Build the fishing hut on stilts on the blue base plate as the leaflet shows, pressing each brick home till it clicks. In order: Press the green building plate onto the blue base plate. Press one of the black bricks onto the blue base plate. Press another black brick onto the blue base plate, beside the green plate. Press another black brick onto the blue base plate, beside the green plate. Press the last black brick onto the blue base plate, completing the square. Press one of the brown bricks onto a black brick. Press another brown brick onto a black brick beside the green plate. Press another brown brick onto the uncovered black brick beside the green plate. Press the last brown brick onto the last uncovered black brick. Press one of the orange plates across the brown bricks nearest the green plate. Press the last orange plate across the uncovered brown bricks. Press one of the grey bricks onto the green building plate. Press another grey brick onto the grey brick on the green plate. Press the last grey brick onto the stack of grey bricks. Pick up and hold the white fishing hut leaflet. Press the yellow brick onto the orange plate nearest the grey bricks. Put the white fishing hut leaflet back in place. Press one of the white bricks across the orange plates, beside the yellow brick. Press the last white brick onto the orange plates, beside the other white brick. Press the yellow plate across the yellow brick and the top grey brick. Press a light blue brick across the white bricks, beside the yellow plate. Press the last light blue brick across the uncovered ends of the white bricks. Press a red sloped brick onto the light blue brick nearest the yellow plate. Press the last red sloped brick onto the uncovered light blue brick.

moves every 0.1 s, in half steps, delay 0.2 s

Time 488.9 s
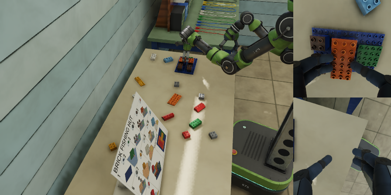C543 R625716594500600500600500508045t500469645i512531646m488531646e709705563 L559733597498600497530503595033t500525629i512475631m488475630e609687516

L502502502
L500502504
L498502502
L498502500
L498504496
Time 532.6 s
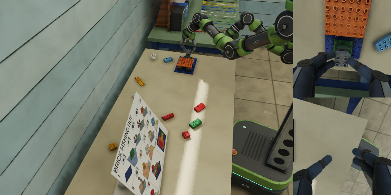C543 R625716594500600500600500507045t500469645i512531646m488531646e710705563 L563726616505600498404505529026t500521644i512478646m488478646e615676534

hold
L500502496500502502500
L502506496498504504500
L504506496
L504506498
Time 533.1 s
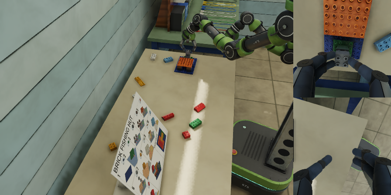C543 R625716594500600500600500507045t500469645i512531646m488531646e710705563 L563726615504600498405504530026t500521644i512478646m488478646e615677533

L500504498
L498502498
L496500496
L496500494
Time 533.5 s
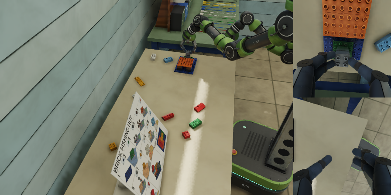C543 R625716594500600500600500507045t500469645i512531646m488531646e710705563 L563727615503600498405503531026t500521644i512478646m488478646e616677533

L500500492
L504502492
L506502496
L506502498
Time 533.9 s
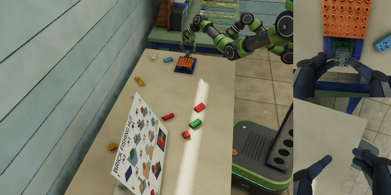C543 R625716594500600500600500507045t500469645i512531646m488531646e709705563 L563727615503600498405503531026t500521644i512478646m488478646e616677533

L504502500
L500504500
L500512500
L500518500
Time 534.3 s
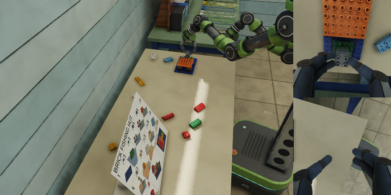C543 R625716594500600500600500507045t500469645i512531646m488531646e709705563 L563727615503600498405503531026t500521644i512478646m488478646e616677533

L500522498
L500522498
hold
L502520498t500480492i500517495m500517494
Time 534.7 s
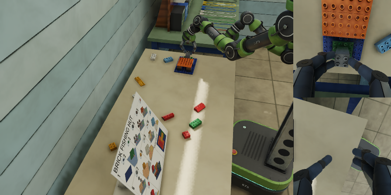C543 R625716594500600500600500507045t500469645i512531646m488531646e709705563 L563728615503600498405503531025t500521644i512478646m488478646e616677533

hold
hold
R492496506 L502510498t500490497i500509498m500509498
R480494512500504500500 L502500498t500501500i500501500m500501500
R464490525500508500500 L502498498t500502500i500499500m500499500
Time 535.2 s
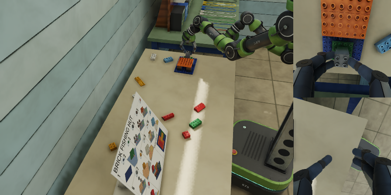C543 R625716594500600500600500507045t500469645i512531646m488531646e709705564 L563728615503600498405503531026t500520643i512477646m488477646e615677533

R452488531500514500500 L502494498t500503500i500498500m500498500
R450488533500514500500 L502482498t500503500i500497500m500497500
R454490529502514502500 L504464494500500500500t500506501i500494500m500494500
R466492520 L514444474t500507501
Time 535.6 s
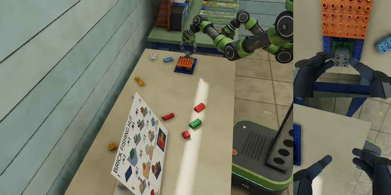C543 R617715599500600500600500500045t500469645i512531646m488531646e700705568 L563728615503600497405504531032t500524643i512475646m488475646e616677533

R478494512502506502500 L523432448t500506502
R490496504500502500500 L537434415500500502500t500504501
R496498500 L546442391500498502500i500499501m500499501
L552452375502498502500
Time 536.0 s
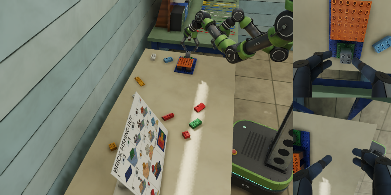C543 R612714602500600500600500496045t500469645i512531646m488531646e696705570 L566717608502600498405503531044t500531645i512470646m488470646e618683528

L554458371
L554460369
L554462371500500502500
L552464377
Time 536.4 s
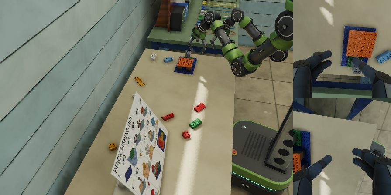C543 R612714602500600500600500496045t500469645i512531646m488531646e695705570 L576709586501600500405501530046t500532645i512469647m488469647e625694512

L548468389500498502500
L541472407
L533478424
L523486446
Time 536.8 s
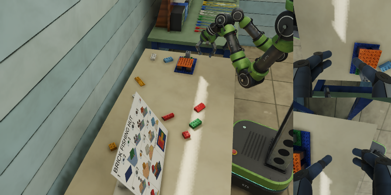C543 R612714602500600500600500496045t500469645i512531646m488531646e695705570 L584703566499600501404499529046t500532645i512469647m488469647e632701499

L515492464
L508496480
hold
hold
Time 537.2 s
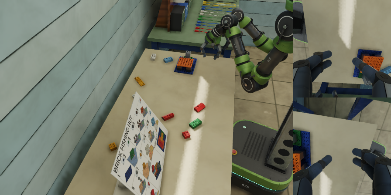C543 R612714602500600500600500496045t500469645i512531646m488531646e695705570 L588701558500600500404500529046t500532645i512469647m488469647e634702495

hold
hold
B501504502
B502511507
B503520512
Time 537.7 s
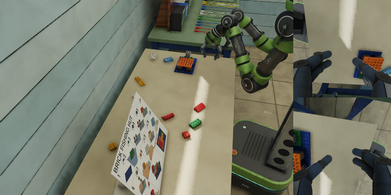C543 R612714602500600500600500496045t500469645i512531646m488531646e695705570 L587701557500600500404500529046t500532645i512469647m488469647e633702494

B504529517
B505537522
B506543527
B506549531
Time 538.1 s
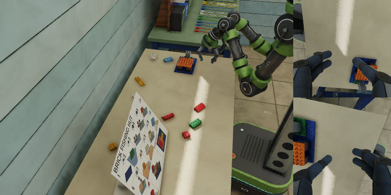C543 R600714589500600500600500501045t500469645i512531646m488531646e684705561 L578701543500600500403500524046t500532645i512469647m488469647e627702482

B507555534
L502498498 B507560537
B508564540
B508568542
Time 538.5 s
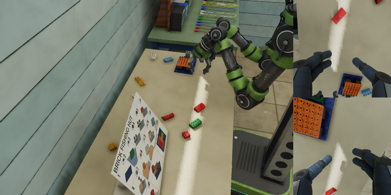C543 R578714561500600500599500511045t500469645i512531646m488531646e665705542 L561701514500600500401500514046t500532645i512469647m488469647e616702458

B508570543
B508571543
B509572544
B509571544
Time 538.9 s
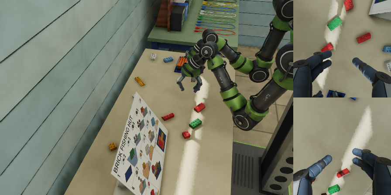C543 R554714523500600500597500524045t500469645i512531646m488531646e643705515 L543701473500600500400500502046t500532645i512469647m488469647e605702425

B508569543
B507566540
B507562538
B507557536
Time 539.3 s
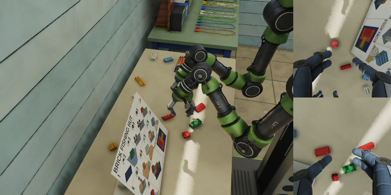C543 R535714481500600500593500536045t500469645i512531646m488531646e625705484 L530701431500600500401500489046t500532645i512469647m488469647e598702391

B507552532
B507546528
B506539524
B504531520
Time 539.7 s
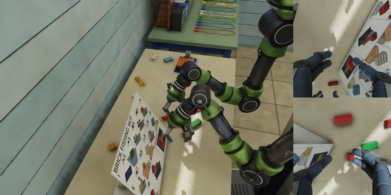C543 R525714448500600500589500545045t500469645i512531646m488531646e613705460 L525701397500600500402500479046t500532645i512469647m488469647e596702364

B503524515
B502516510
hold
hold
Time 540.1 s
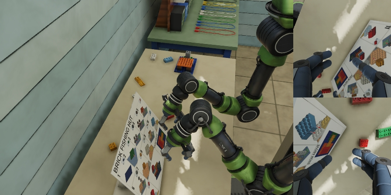C543 R521714431500600500587500549045t500469645i512531646m488531646e609705448 L523701381500600500403500475046t500532645i512469647m488469647e596702352

hold
hold
hold
hold
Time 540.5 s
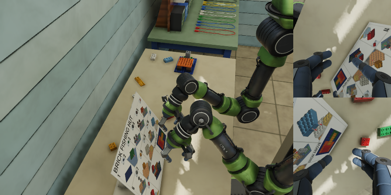C543 R521714432500600500587500549045t500469645i512531646m488531646e608705448 L523701381500600500403500475046t500532645i512469647m488469647e596702351

R502498512500502500500 L492490504504502500500t500503501i500498500m500498500
R502498534500504500500 L480476512508504500500
R501500566500508500500 L458456525514510498500t500502500
R501504594500514500500 L438440535522514498500
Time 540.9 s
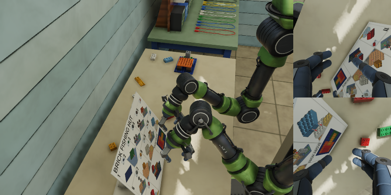C543 R521714434500600500588500548045t500469645i512531646m488531646e609705448 L522700382500600502403501476049t500534646i512468647m488468647e594701352

R498506618500520500500 L417428543530520496500
R490506630502524500500 L403424545536522491500
R468506628502524500500 L391426544540522483500
R444506621502524500500 L385430542542520475500
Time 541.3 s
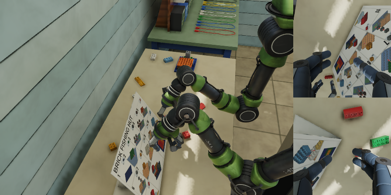C543 R520715453500600499592500539045t500469645i512531646m488531646e609705450 L508688389504598518401507487050t500534645i512467647m488467647e577695357

R427506605502524500500 L383428538542520471500
R421504589502522500500 L386426536542520471500
R427502569502516500500 L390438532538516479500
R439502553502512500500 L396458529532510488500
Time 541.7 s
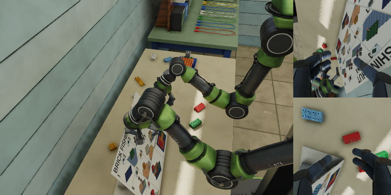C543 R508716473500600499597500525045t500469645i512531646m488531646e597703455 L488676397524589539403525504050t500534645i512467647m488467647e554679357

R458500535502508502500 L410480525526504494500
R474500522 L428494521520502498500
R488500512 L454508513512502498500
L480516508504502498500
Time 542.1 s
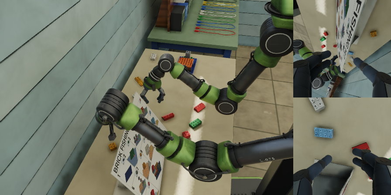C543 R499717481500600500598500519045t500469645i512531646m488531646e589701459 L471670403532579552406530513050t500534645i512467647m488467647e542666355

R500498500 L496516504
L502508500500500500500
hold
L502500498
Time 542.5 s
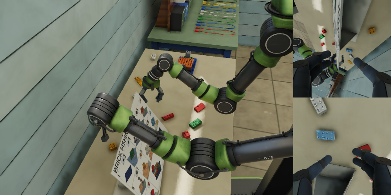C543 R498717482500600500598500519045t500469645i512531646m488531646e589700459 L468673404534578553406531515050t500534645i512467647m488467647e540664355

hold
L504500500t500496500i500505500m500505500
L508508498t500490500
L514518498t500495500i500505500m500506500
L522534496t500495500i500506500m500506500
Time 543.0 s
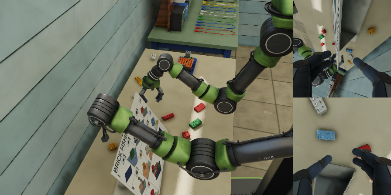C543 R498717482500600500598500519045t500469645i512531646m488531646e589700459 L468673404534578553406531515043t500530646i512470647m488471647e541664355

L528542496t500499500i500502500m500502500
L530548494t500494499i500504499m500504499
L530544494t500498500i500503500m500502500
L524536496t500495499i500505499m500505499
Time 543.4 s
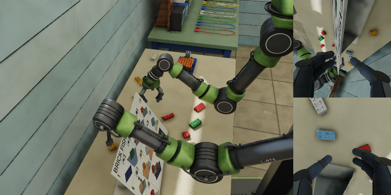C543 R498717481500600500598500519045t500469645i512531646m488531646e589700459 L472680403534578553406531515033t500525645i512475647m488475647e545671354

L518524498t500501500i500501500m500501500
L510514498
hold
hold
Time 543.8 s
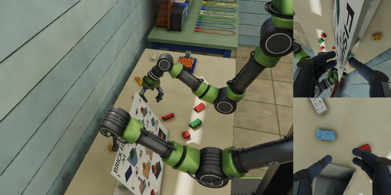C543 R498717481500600500598500519045t500469645i512531646m488531646e589700459 L475685403534578553406531515029t500523645i512478646m488478646e549675354

L502498498
hold
Lt500497500i500504500m500504500
Lt500496500
Li500504500m500505500
Lt500496500i500504500m500505500
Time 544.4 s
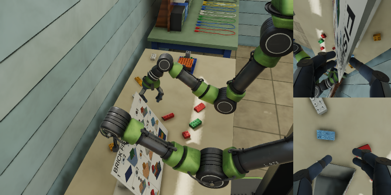C543 R498717481500600500598500519045t500469645i512531646m488531646e589700459 L475686403534578553406531515025t500522645i512480646m488480646e549675354

Lt500496500i500504500m500504500
Li500504500m500505500
Lt500496500i500504500m500505500
Lt500496500i500504500m500505500
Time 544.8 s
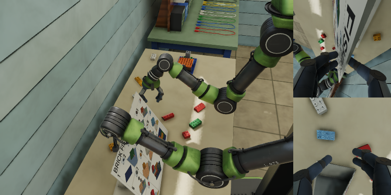C543 R498717481500600500598500519045t500469645i512531646m488531646e589700459 L475686403534578553406531515016t500518645i512484646m488485646e549675354

Li500504500m500505500
Lt500496500i500505500m500505500
Lt500496501i500499500m500505500
Li500499500m500499500
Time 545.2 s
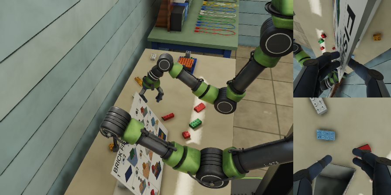C543 R498717481500600500598500519045t500469645i512531646m488531646e589700459 L475686403534578553406531515008t500513645i512487647m488490647e549675354

Lt500496501
Lt500494500m500499499
Lt500497498i500503499m500504499
L510494498502500504500t500492495i500509497m500510497
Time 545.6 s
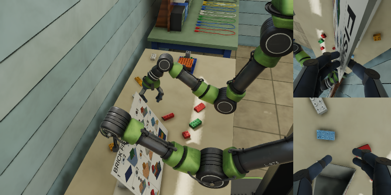C543 R498717481500600500598500519045t500469645i512531646m488531646e589700459 L475686403534578553406531515004t500508646i512486647m488489647e549675354

L522488496502500508500t500486491i500515494m500516494
L538480493502500516500t500480488i500517493m500518492
L554472489504500522500i500514493m500516492
L574468487506500532500i500515493m500516492
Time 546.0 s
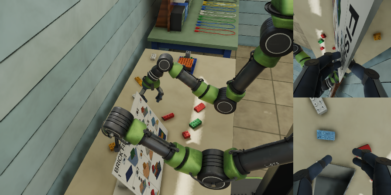C543 R498717482500600500598500519045t500469645i512531646m488531646e589700459 L478684402530579553405526515000t500507644i512490646m488493646e552678353

L590464485507500536500
L592452485507500536500i500514494
L580440483504500532500
L550426475504502520500
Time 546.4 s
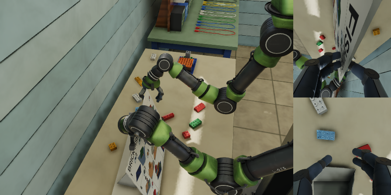C543 R498717481500600500598500519045t500469645i512531646m488531646e589700459 L492678400513582556401506515000t500506644i512490646m488493646e565689351

L519420462
L495438434
L487466410500500500500t500482490i500516493
L484488394
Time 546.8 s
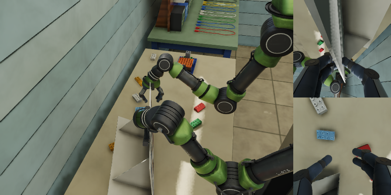C543 R498717482500600500598500519045t500469645i512531646m488531646e588700459 L497666394506582557401496516000t500506643i512490646m488493646e564688349

L486496388
L484496388
L484498390
L485498396
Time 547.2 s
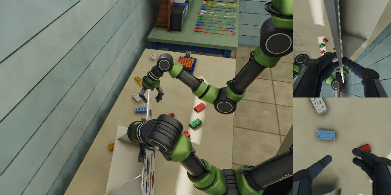C543 R498717481500600500598500519045t500469645i512531646m488531646e589700459 L494665375506582558401496515000t500506643i512490646m488493646e561688339

L487498402
L489496414
L491498424
L493498440
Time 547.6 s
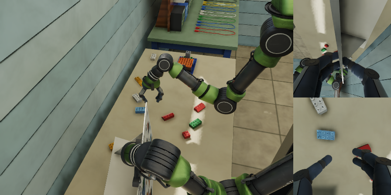C543 R498717481500600500598500519045t500469645i512531646m488531646e589700459 L491665357506582558401497516000t500506643i512490646m488493646e560686330

L495498452t500483491m500517492
L498496466
L498496476
hold
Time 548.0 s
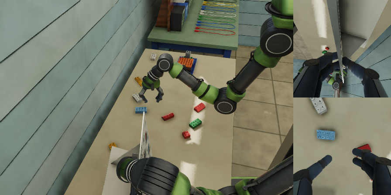C543 R498717481500600500598500519045t500469645i512531646m488531646e589700459 L490665348506582557401497516000t500506644i512490646m488493646e559685325

L500498494
hold
hold
L504496500
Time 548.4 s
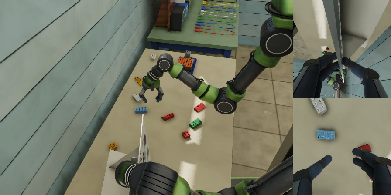C543 R498717481500600500598500519045t500469645i512531646m488531646e589700459 L489665346506582557401497516000t500506644i512490646m488493646e559684324

R500500498
R490500488
R476504472500498500500
R453508447500492500500
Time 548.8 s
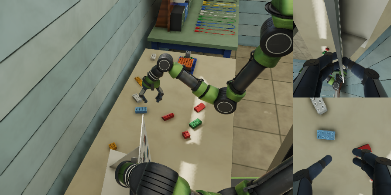C543 R498717481500600500598500519045t500469645i512531646m488531646e588700459 L490665346506582557401497516000t500506644i512490646m488494646e559684324

R433514421500488500500
R417520401500484500500
R406522391500480500500
R402522387500478502500 Lt500483491i500516492m500517491
